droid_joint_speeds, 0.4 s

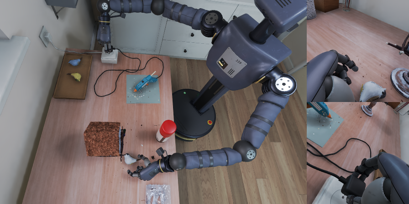R joints 59 69 -49 57 110 -82 -72, 527 -540 117, 0 0 -100, 58 82 0, 31, tips 16 23 124, 24 69 125, 6 69 125, -10 42 56, -22 42 51. L joints 61 27 -66 62 51 -32 73, 764 113 57, 24 -67 -71, -94 -34 0, 47, tips 15 -5 125, 15 -89 125, 6 -44 74, -10 -40 66, -21 -39 59. Torso joints 644. Camera 814 146 908, -34 -27 -90, -80 58 13

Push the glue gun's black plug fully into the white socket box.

[-0.08, -0.02, 0.02, -0.17, 0.02, 0.04, -0.20, 0.83, 0.000, 0.000, 0.000, 0.000, 0.000, 0.000, 0.000, 0.000, 0.000, 0.000, 0.000, 0.000, 0.000, 0.000, 0.000, 0.00, 0.00, 0.00, 0.00, 0.00, 0.00, 0.00, 0.51, 0.000, 0.000, 0.000, 0.000, 0.000, 0.000, 0.000, 0.000, 0.000, 0.000, 0.000, 0.000, 0.000, 0.000, 0.000, 0.000]
